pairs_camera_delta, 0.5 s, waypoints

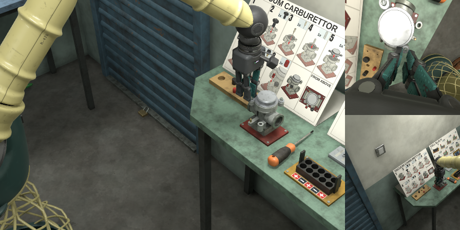R 216 -70 1468, 4 76 65, -75 46 -48, 12. Camera 1051, -5 -76 -65

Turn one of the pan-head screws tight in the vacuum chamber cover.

position x=-7 y=+13 z=-15 rotation rx=-2.4 ry=-44.1 rz=-38.6 grip=+1
